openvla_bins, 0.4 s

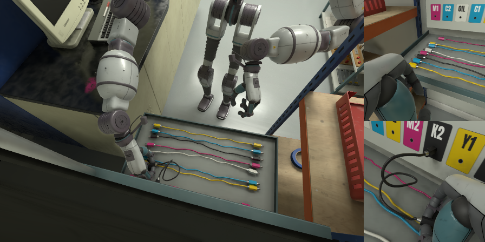R -119 189 748, 40 39 83, 7 89 -45, 1, tips 24 42 133, 27 71 135, 8 54 83. L 240 -49 794, -34 61 71, -45 -77 45, 17, tips 24 -32 133, 25 -84 135, 9 -55 93. Base. Camera 1539, -7 -46 -88

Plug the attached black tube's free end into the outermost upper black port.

130 121 119 128 128 128 1 128 128 128 128 128 128 128 128 125 128 128 128 128 128 128 37 128 128 128 128 128 128 128 128 128 128 128 128
